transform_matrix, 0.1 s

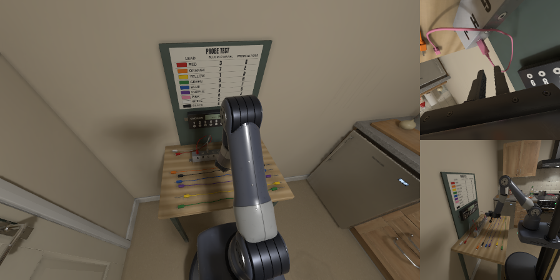R 563 -111 989, 73 -60 -32, 68 71 21, 18. Base. Head -8 45. Camera 22 143 1609, 70 -10 -71, -14 -99 0
matrix: -0.102 0.677 0.729 0.563 0.373 0.705 -0.603 -0.111 -0.922 0.210 -0.324 0.989; gripper: 0.018
base: 0.000 0.000 0.000
head: -0.138 0.786

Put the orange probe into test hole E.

matrix: 0.121 0.780 0.614 0.553 0.535 0.470 -0.702 -0.109 -0.836 0.413 -0.360 1.009; gripper: 0.026
head: -0.137 0.787
